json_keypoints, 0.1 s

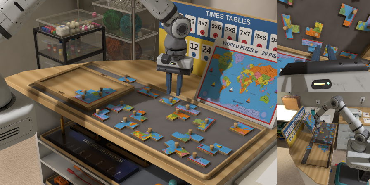R 587 -251 75, -1 1 -100, -43 90 1, 22. Base. Camera -355 -1034 667, 63 64 -44, 71 -71 0
{"arm": {"points": [588.4, -251.8, 195.3, 596.0, -269.7, 75.1, 578.2, -232.2, 75.6]}, "base": [0.0, 0.0, 0.000]}

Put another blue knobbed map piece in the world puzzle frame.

{"arm": {"points": [607.2, -282.9, 190.1, 615.2, -301.5, 70.0, 597.5, -263.9, 70.2]}}
